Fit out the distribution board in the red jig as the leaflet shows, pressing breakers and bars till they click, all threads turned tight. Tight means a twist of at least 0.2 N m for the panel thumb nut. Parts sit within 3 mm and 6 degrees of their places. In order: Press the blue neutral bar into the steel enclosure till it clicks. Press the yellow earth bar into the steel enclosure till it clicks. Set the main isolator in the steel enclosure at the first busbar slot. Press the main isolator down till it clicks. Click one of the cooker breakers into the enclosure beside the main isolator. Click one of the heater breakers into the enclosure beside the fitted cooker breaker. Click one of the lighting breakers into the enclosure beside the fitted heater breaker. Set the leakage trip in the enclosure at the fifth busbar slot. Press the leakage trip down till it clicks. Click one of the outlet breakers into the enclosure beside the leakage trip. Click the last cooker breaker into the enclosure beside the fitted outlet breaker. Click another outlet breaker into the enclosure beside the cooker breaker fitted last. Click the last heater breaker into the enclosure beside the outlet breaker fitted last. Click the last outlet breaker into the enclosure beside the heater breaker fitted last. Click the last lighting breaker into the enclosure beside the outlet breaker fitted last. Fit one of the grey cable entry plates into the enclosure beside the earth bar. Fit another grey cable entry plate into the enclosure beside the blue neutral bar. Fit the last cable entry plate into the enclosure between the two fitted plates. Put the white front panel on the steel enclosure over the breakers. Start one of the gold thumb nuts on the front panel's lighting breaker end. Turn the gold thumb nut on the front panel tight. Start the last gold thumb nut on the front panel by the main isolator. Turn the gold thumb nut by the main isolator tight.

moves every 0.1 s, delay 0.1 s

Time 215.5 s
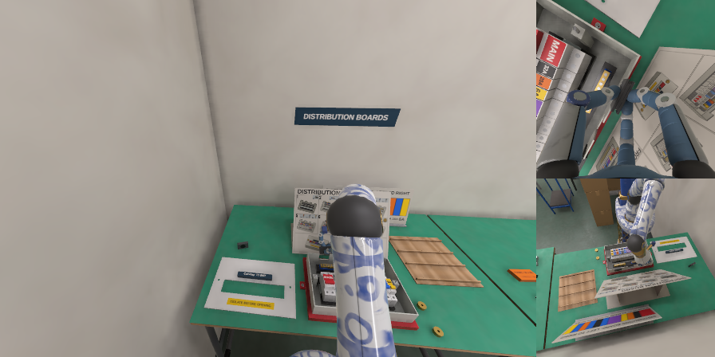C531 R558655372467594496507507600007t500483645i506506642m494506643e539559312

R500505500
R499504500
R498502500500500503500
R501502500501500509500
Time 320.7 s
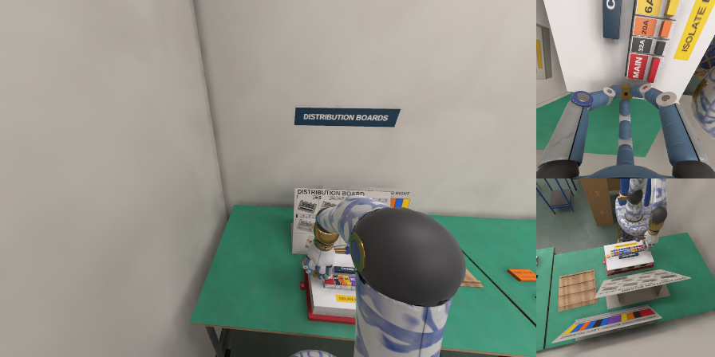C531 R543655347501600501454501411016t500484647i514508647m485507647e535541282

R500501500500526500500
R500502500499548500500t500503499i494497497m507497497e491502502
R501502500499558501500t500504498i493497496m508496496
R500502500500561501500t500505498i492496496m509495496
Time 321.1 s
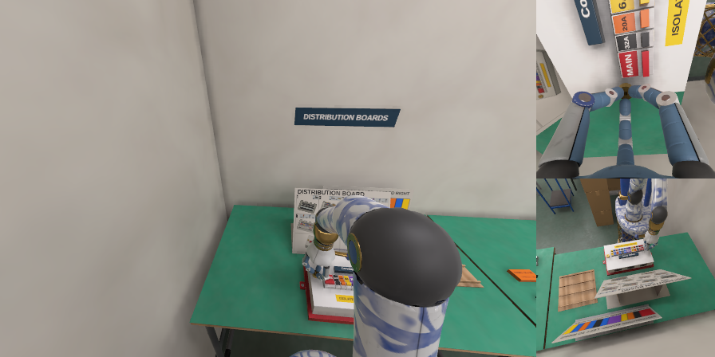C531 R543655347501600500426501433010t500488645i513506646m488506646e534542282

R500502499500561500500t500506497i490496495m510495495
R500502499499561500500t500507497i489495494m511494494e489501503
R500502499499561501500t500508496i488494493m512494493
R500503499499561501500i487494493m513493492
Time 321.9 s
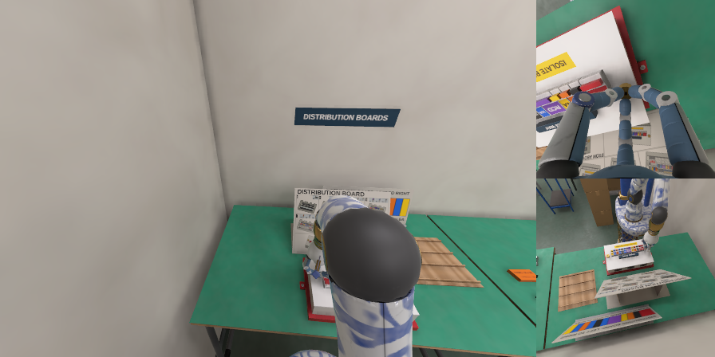C531 R543655347501600499451501587010t500488645i513506646m488506646e526543284

R499503499500561500500e484505504
R499503499500561501500
R498504499499561501500e479507505
R498504499499561500500e476510506
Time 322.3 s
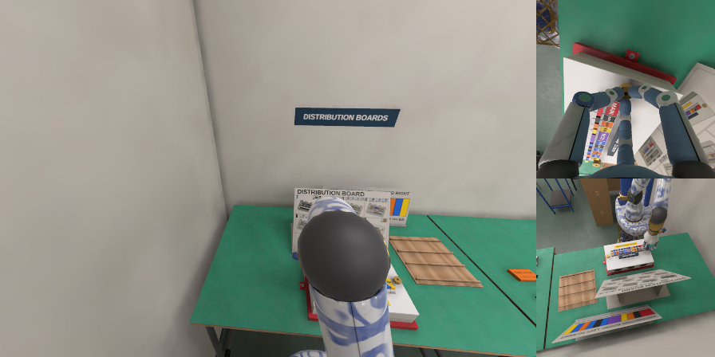C531 R543655347501600499537500593010t500489645i513506646m488506646e520545285

R498504499499561500500e475511505
R498504499499561500500e475513506
R498504500499561500500e473514507
R498504500499561500500e472517508
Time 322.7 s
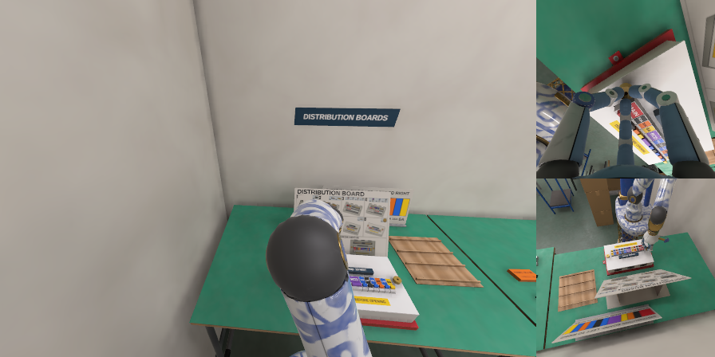C531 R543654347500600499596500529010t500489645i513506646m488507646e510549286

R498504500500561500500e471519509
R499505500500561500500e471521509
R499505500499560500500e473523510
R499505500499561501500e474525510
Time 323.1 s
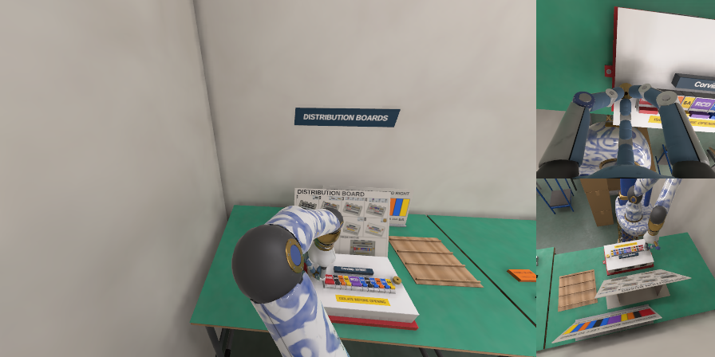C531 R543655347500600500582500443010t500489645i513506646m488506646e498556289

R499505500499561500500e475526510
R499504500499556500500m515492491e477525509
R499503500499536500500t500506497i490495494m510495494
R499502500500510500500t500497499i498500498m501500498
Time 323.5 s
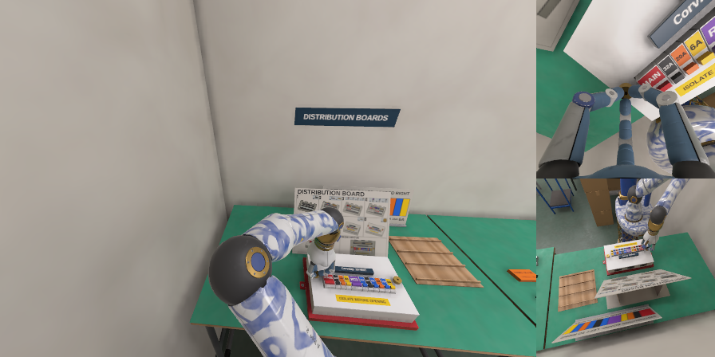C531 R543655347500600500509500400010t500488645i513506646m488506646e488566293

R499500500500479500500t500492501i504504500m495503500
R499498500500454500500t500491502i505504501m494504501
R499498500500442500500t500492502i506504502m493505502
R500499500501440500500t500497501i504502501m497502501
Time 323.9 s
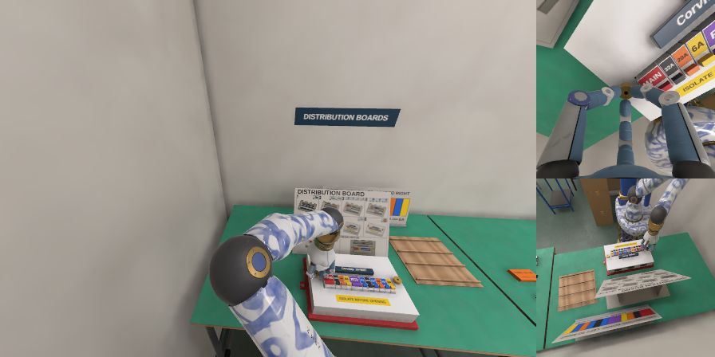C531 R543654346500600500532500405018t500482646i515509645m485508645e491563291

R500499500501440500500i501501500
R500499500501441500500e524481492
R500499500501441500500i499500500
R501500500501441500500
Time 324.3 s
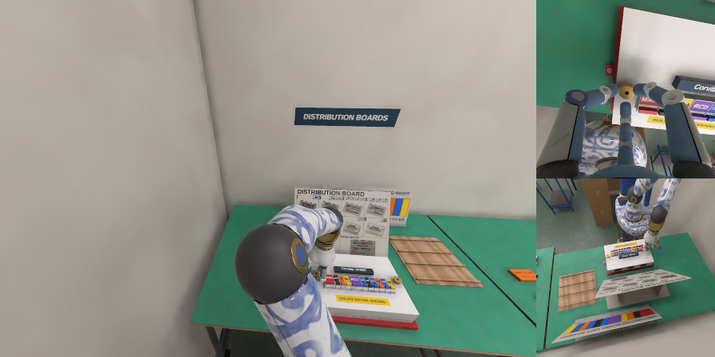C531 R543654346500600500594500467025t500479647i518511646m482510646e502553288

R501499500501441500500
R500499500501441500500
R500499500501441500500e521491495
R500499500501440500500
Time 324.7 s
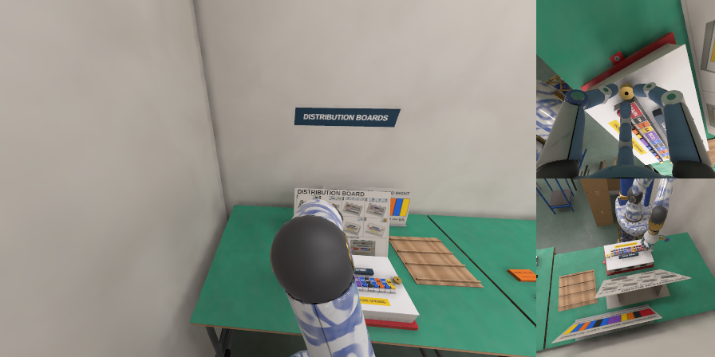C531 R543654346500600500585500553025t500479647i518511646m482510646e514547285

R500500500500441499500
R501500500500442499500
R500499500500441500500
R500499500500440500500
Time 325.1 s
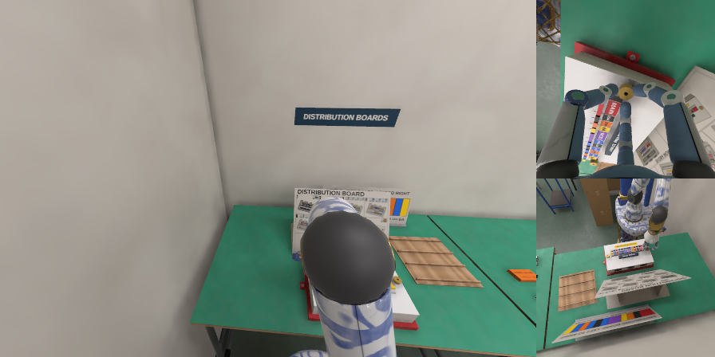C531 R543654346501600500512500599025t500479647i517511646m482510646e522544283

R500500500500441500500
R501500500500441500500
R501499500501441500500e507498499
R500499500501442500500
